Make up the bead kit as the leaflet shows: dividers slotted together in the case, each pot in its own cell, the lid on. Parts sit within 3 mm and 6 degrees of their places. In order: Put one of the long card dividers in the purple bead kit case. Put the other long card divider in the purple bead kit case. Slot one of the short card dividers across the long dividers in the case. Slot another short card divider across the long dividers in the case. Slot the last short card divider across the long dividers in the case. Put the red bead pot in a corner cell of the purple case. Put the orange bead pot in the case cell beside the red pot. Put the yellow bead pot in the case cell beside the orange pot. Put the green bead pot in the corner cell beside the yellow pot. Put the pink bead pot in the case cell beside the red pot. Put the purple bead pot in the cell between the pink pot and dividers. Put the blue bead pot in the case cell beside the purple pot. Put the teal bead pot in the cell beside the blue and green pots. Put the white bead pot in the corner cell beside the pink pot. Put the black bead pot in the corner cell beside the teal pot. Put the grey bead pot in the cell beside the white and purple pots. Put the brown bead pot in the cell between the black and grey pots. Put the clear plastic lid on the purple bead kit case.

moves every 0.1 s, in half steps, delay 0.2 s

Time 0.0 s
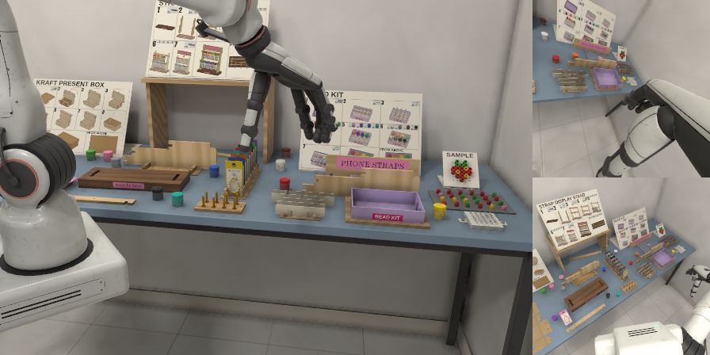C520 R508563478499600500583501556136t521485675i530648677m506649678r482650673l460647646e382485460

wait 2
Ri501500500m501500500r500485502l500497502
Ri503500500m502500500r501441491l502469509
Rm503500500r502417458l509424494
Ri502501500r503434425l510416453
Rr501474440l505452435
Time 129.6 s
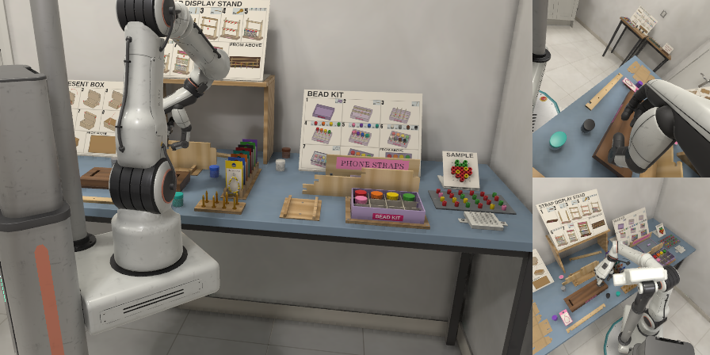C520 R422604592497600497400496495017t524540654i524593656m509562605r486557594l470555584e439504506

R392506522502476504500
R390506521501476503500
R394506521501476503500
R394508521502476504500
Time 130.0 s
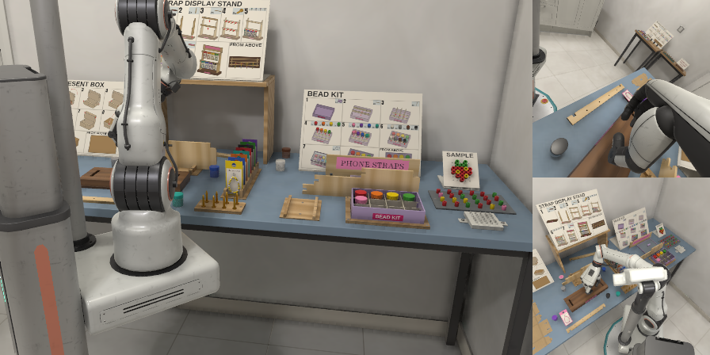C520 R398605597497600497403496476017t524540654i524593656m509562605r486557594l470555584e434506517

R393510520502476504500
R393510520502476504500
R393510520502476504500
R393512523502474504500
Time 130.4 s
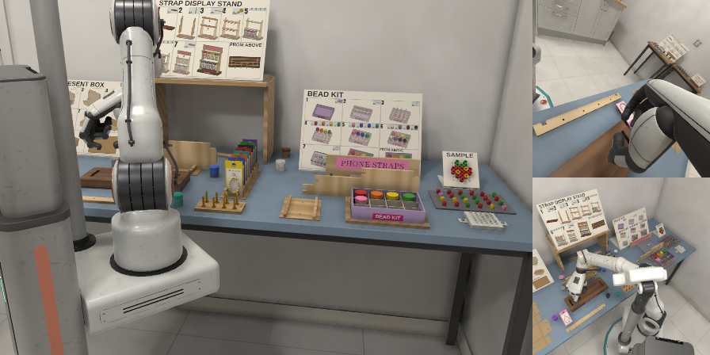C520 R375607602498600496409496458017t524540654i524593656m509562605r486557594l470555584e426512529

R392514522501474503500
R392516522501476503500
R393520520502476504500
R397528520502476504500
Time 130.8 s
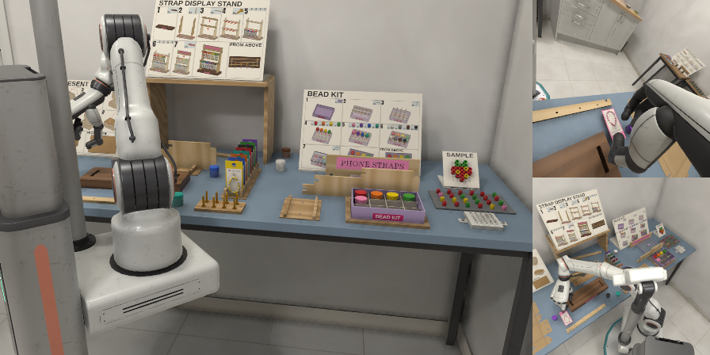C520 R352609607498600496419496442017t524540654i524593656m509562605r486557594l470555584e413524542

R411538517501478503500
R434552514501480503500
R461554507502486504500
R485550502502492504500
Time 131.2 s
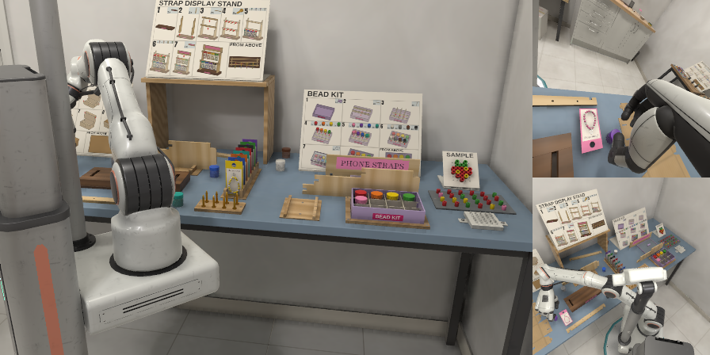C520 R331616612498600495431495428017t524540654i524593656m509562605r486557594l470555584e400542553

R497532501
R500514500
hold
hold
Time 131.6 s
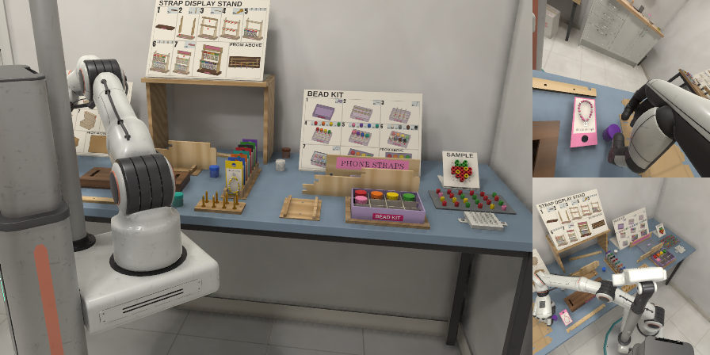C520 R327626612497600496435495424017t524540654i524593656m509562605r486557594l470555584e398546555

hold
hold
R505500499
hold
hold
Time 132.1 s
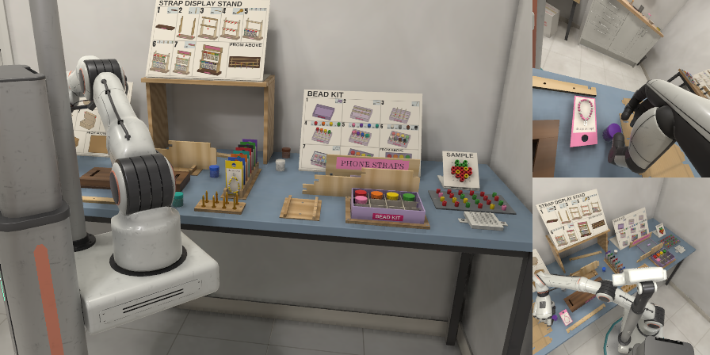C520 R327626612497600496435495424017t524540654i524593656m509562605r486557594l470555584e398545555

hold
R503504499t500497500i500502500
R503510499
R501514498i500502500
R501516498
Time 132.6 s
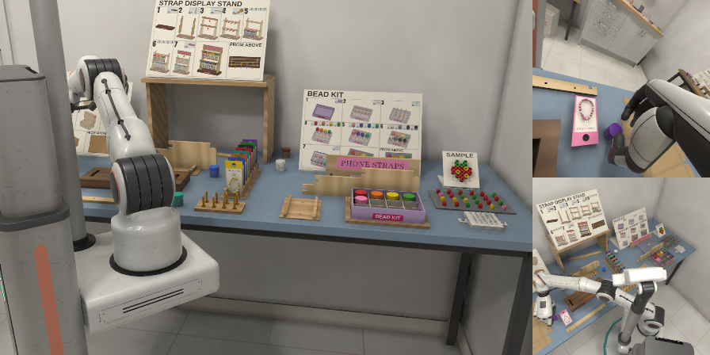C520 R328627613497600496435495424019t524538654i524595656m509562605r486557594l470555584e398546555

R501514498
R503510499
hold
hold
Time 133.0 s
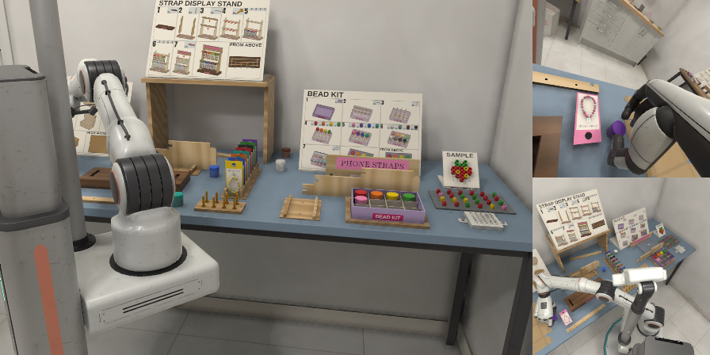C520 R328630613497600496435495425021t524537654i524596656m509562605r486557594l470555584e398547555

hold
Rt500507500i500495500
hold
Rt500505500i500495500
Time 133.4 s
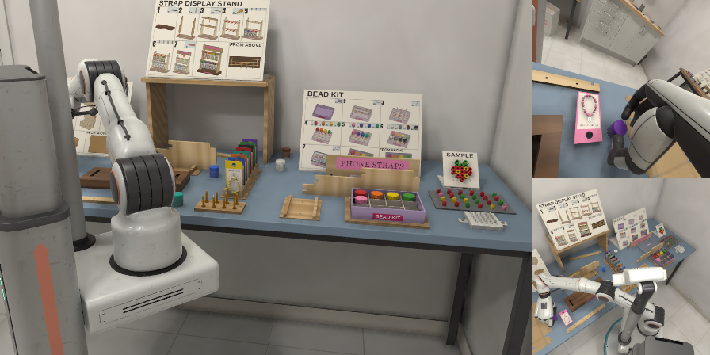C520 R328631613497600496435495425018t524539654i524595656m509562605r486557594l470555584e398547555

Rt500497500i500499500
Rt500498499i500498499r500500499
Rt500501499i500497498m500500496r500500496l501501497
R501492498t501503499i501496499m500500495l501501496
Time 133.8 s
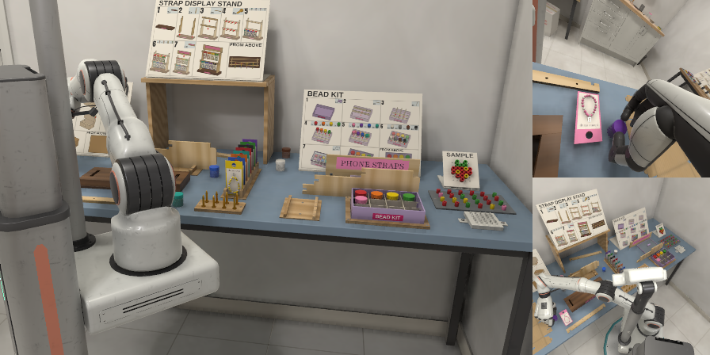C520 R328631613497600496435495425015t524541654i524591656m509562605r486557594l470555584e398547555

R501476498m500500495r500500496
R505458496500502500500t500503500i500497500m500500495r500500496l501501497
R512442495500506500500m500500496r500500496l500501497
R533436492500512500500m500500496r500501496l500501497
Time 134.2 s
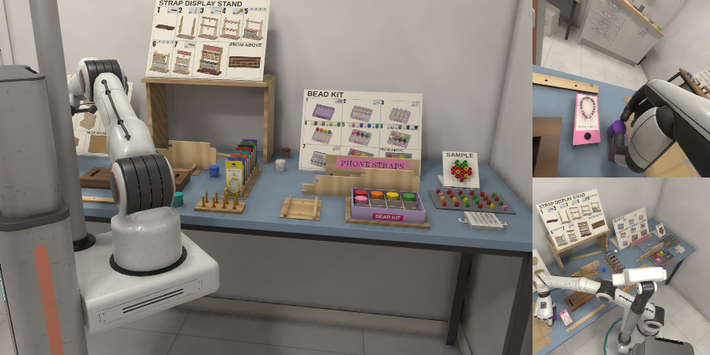C520 R328626612497600496434495425013t525542654i525589656m509562598r486557589l470557580e399545554

R561438487500518500500t500502499m500501498
R586450481498522499500r500502498
R599464478498522499500m500500501r499501500
R607472477498524499500
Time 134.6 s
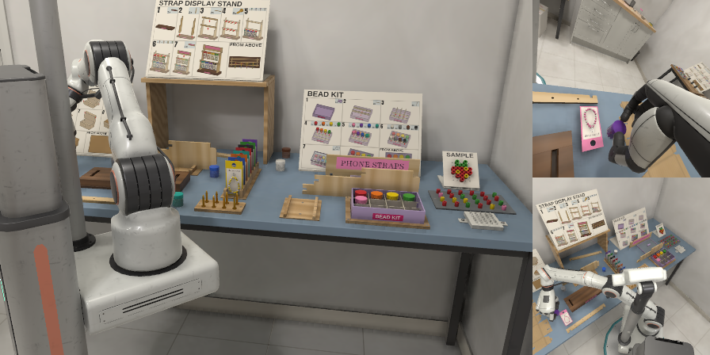C520 R340613610496600497425495434013t524542654i525589657m509563595r486558585l470558577e408530546

R608474476498524499500t501504499i501497499r500501500
R608478476498524499500i501496499m500500499r500501499
R609482477498524499500t500504499m500501498r500501498l500500499
R609482477499522497500m500501497r500501497l500501498
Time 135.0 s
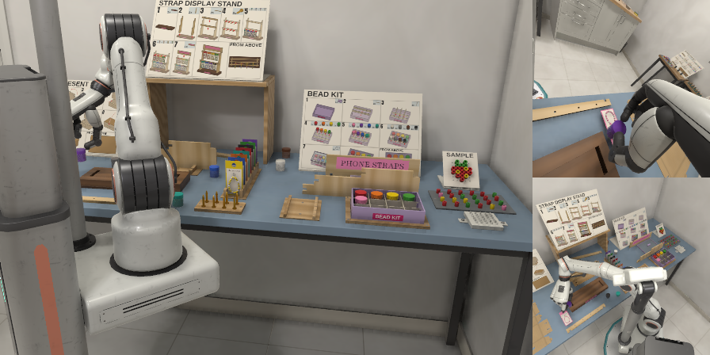C520 R363608605495600498414495449013t525542655i525589657m509562595r486559585l470558577e422515533

R607482477498522496500i500496498
R609484477498524496500m500500498
R609484477497524498500
R609484477498524499500
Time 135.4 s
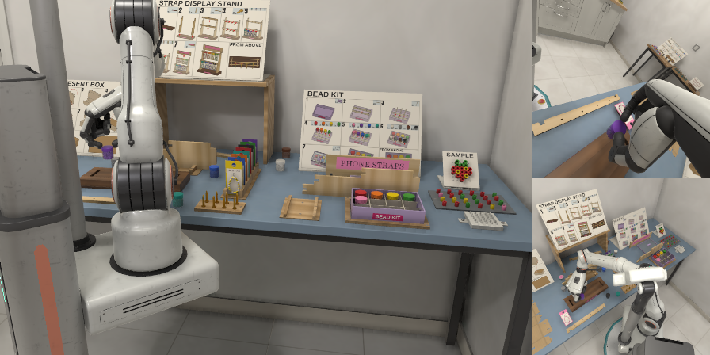C520 R386604600495600498406495466013t524542655i525589657m509563592r486560582l469559575e432508520

R609486477499522497500
R607486477498522496500
R607486477498524496500
R609488477498524496500
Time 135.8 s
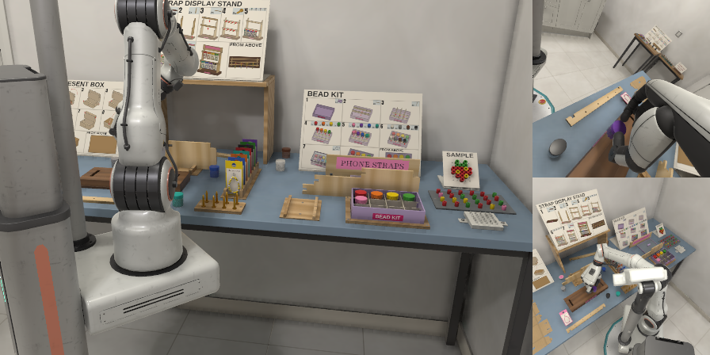C520 R410601595494600499402494483013t524542655i525589657m509563592r486560582l469559575e438504509

R610488475498522496500
R610488475497522498500
R609488477498524496500
R612490476498524496500
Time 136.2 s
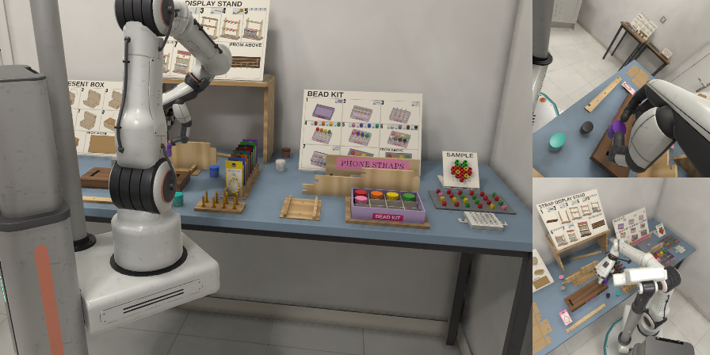C520 R433599589494600499400494502013t524542655i525589657m509563592r486560582l469559575e440503501

R610492475498522496500
R610492475497524498500
R608492476498524496500
R610494475499524497500
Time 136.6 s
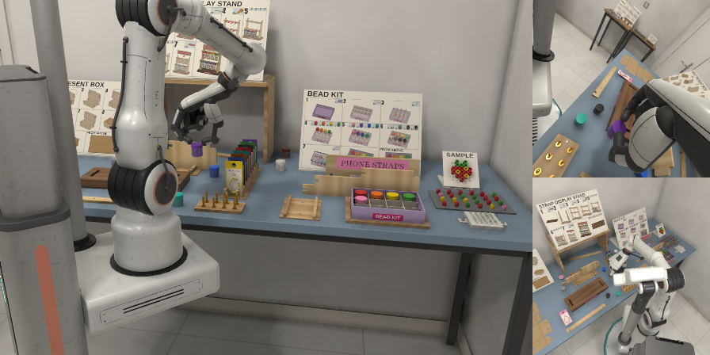C520 R457597584494600499402494520013t524542655i525589657m509563592r486560582l469559575e443503499

R611498478499522497500
R614500477497524498500
R610502479497524498500
R613504479498524496500
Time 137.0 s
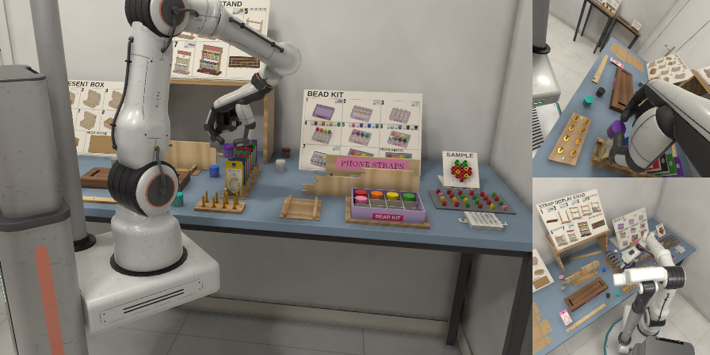C520 R481596579493600500408494538013t524542655i525589657m509563592r486560582l469559575e448503500

R610506479499522497500
R613506479499524497500
R611508478499524497500
R611508478498524496500
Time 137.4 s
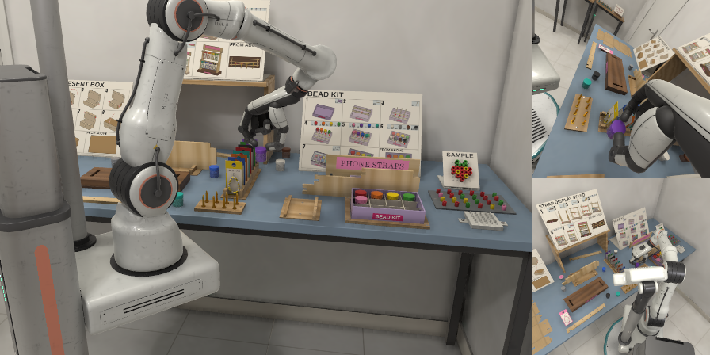C520 R505597574493600501416494554013t524542655i525589657m509563592r486560582l469559575e458506503

R610508479498524496500
R610508479500524496500
R611508478500524496500
R611510478499524497500
